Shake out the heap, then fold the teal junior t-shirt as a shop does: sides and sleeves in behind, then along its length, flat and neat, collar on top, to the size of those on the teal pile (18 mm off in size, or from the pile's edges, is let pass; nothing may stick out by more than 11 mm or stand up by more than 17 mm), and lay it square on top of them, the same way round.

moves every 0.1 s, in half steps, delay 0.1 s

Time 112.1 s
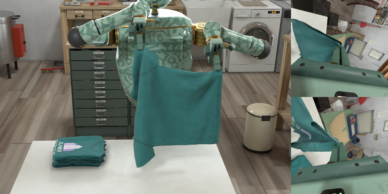C523 R495621653502557418501418443003e428617692 L575642655502557418501418443003e637639724

hold
hold
hold
hold
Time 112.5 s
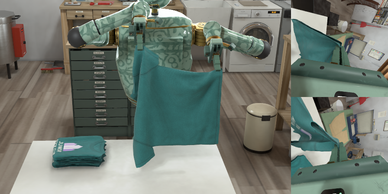C523 R495621653502557418501418443003e428617692 L575642655502557418501418443003e637639724

hold
hold
hold
hold
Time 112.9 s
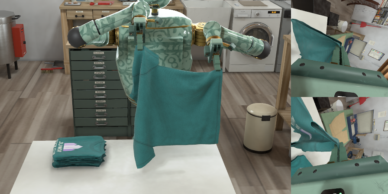C523 R495621653502557418501418443003e428617692 L575642655502557418501418443003e637639724

hold
hold
hold
hold
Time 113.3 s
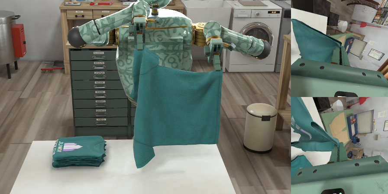C523 R495621653502557418501418443003e428617692 L575642655502557418501418443003e637639724

hold
hold
hold
hold
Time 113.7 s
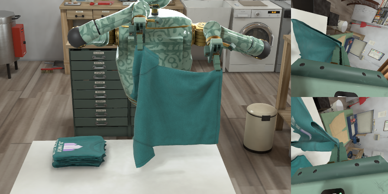C523 R495621653502557418501418443003e428617692 L575642655502557418501418443003e637639724

hold
hold
hold
hold
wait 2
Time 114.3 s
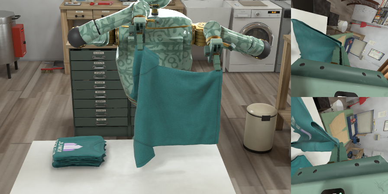C523 R495621653502557418501418443003e428617692 L575642655502557418501418443003e637639724

R500500500 L500498500
R499500498 L501498498 B499501500
R497500495 L497498495 B497501500
R496498493 L496500493 B496502500
R494498492 L494498490 B494502500
